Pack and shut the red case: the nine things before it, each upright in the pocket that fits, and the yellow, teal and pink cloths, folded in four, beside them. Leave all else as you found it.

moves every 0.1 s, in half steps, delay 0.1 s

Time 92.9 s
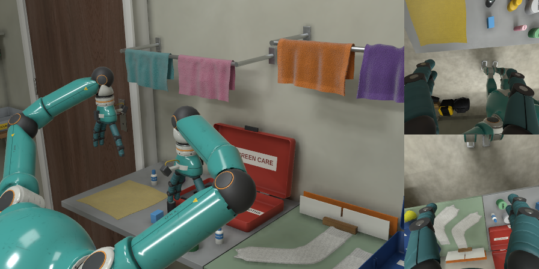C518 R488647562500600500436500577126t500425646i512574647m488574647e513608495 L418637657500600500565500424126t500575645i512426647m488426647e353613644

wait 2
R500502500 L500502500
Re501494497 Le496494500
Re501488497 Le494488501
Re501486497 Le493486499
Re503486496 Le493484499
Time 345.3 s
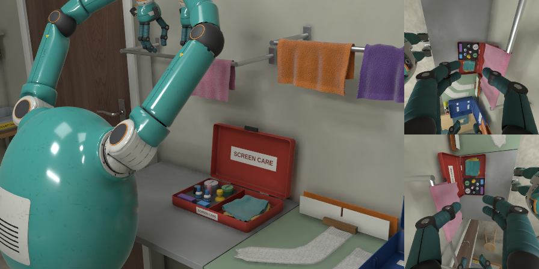C518 R498558656517597519435525428039t500471646i512528647m488528647e501542585 L460558691517597519565475571039t500529646i512473647m488472647e385537681

hold
hold
L501504502
hold
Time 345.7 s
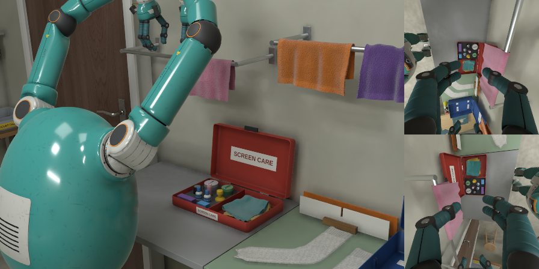C518 R498557656517597519435526429039t500471646i512528647m488528647e500541584 L460557690517597519565474571039t500529646i512473647m488472647e385536680

hold
hold
hold
hold
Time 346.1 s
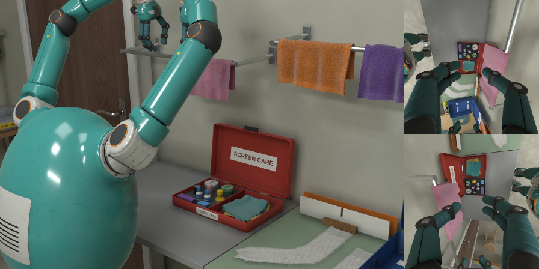C518 R498557657517597519435526428039t500471646i512528647m488528647e500541584 L460557691517597519565474571039t500529646i512473647m488472647e385536680

R505502506 L505502506
R511504512 L511504512
R520506521 L520506521
R526506529 L529508530499500498500
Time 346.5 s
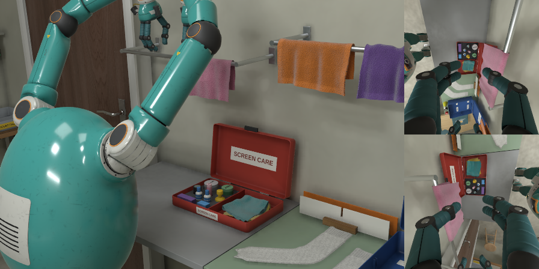C518 R499558657517597519435526429039t500471646i512528647m488528647e500541585 L461557692517597519565474571039t500529646i512473647m488472647e386537681

R531508536 L533510535
R532510537 L531510536
R531512536 L531512534
R531514534502500499500 L531516534
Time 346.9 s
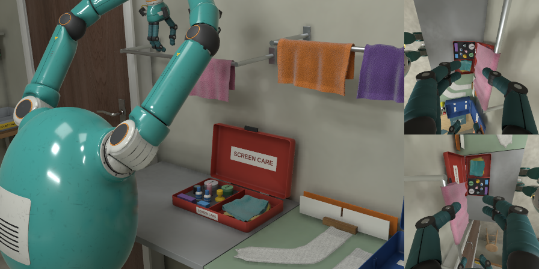C518 R505559665517597519435525428039t500471646i512528647m488528647e499544592 L468559699518597519565474572039t500529646i512473647m488472647e393540681

R530520532 L530520532
R526522529 L527522527
R519518520 L519518520
R511510512 L512512514
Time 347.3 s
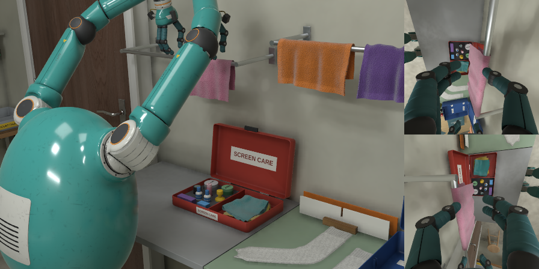C518 R512563672517597519435526429039t500471646i512528647m488528647e498547598 L474563706518597519565474571039t500529646i512473647m488472647e400543681

R504504504
R501502502
hold
hold
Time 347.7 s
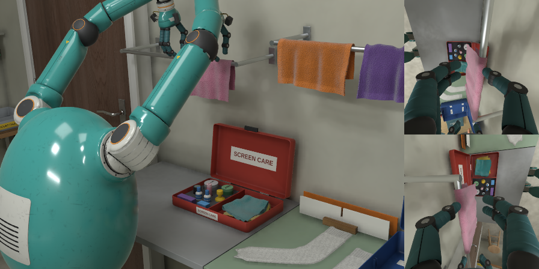C518 R513565673517597519435526429039t500471646i512528647m488528647e498548599 L476565708518597519565474571039t500529646i512473647m488472647e402544682

hold
R500502500e497494495 L500502500
R499506498 L501504497
R499510498 L500508496
R499512498 L499512494
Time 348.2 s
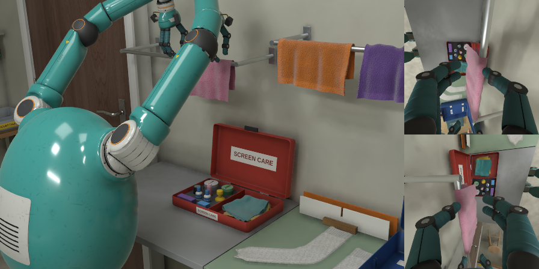C518 R513566673517597519435526429039t500471646i512528647m488528647e498548598 L476566708518597519565474571039t500529646i512473647m488472647e401545682

R499516498 L500516496
R499518498 L500516496
R499516498 L499514494
R499514498 L499512494
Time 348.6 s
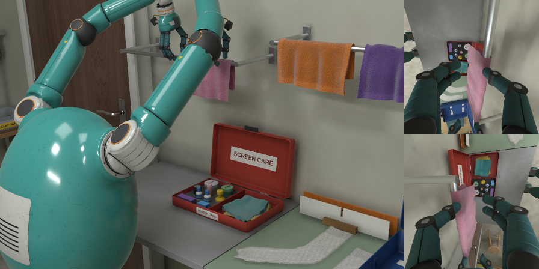C518 R513569673518597519435526429039t500471646i512528647m488528647e501548597 L476569706518597519565474571039t500529646i512473647m488472647e399545684

R497512499 L500510496
R499508498 L501508497
hold
hold
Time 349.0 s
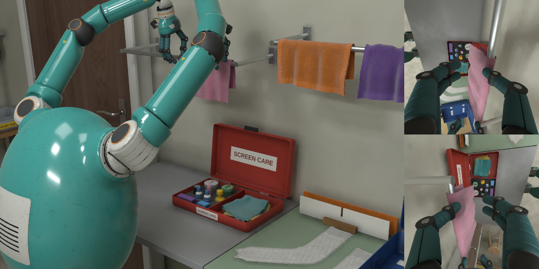C518 R513571673517597519435526429039t500471646i512528647m488528647e503549595 L476571705518597519565474571039t500528646i512473647m488472647e398545685

hold
Lt500501500
hold
R501502502 L501502502
hold
R501504502 Lt500502500
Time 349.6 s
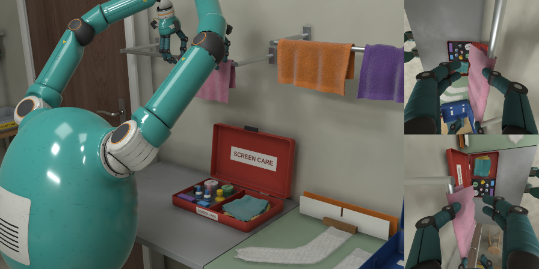C518 R513572673517597519435526429039t500472646i512528647m488528647e503549595 L476571705518597519565474571038t500528645i512473647m488472647e398545685

Rt500499500 L501502502
hold
R501502502t500498500 L501504502
hold
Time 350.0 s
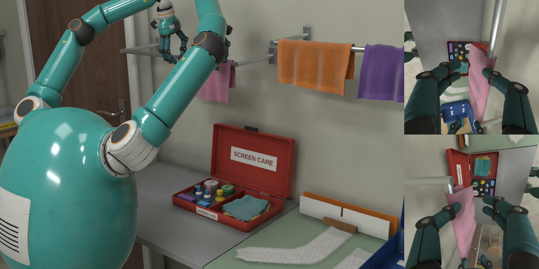C518 R513572673517597519435526429039t500472645i512528647m488528647e503550595 L476571705518597519565474571038t500528645i512473647m488472647e398545685

R503504501 L501502502t500503501
hold
Rt500497501
hold
Lt500504502
Rt500496501
hold
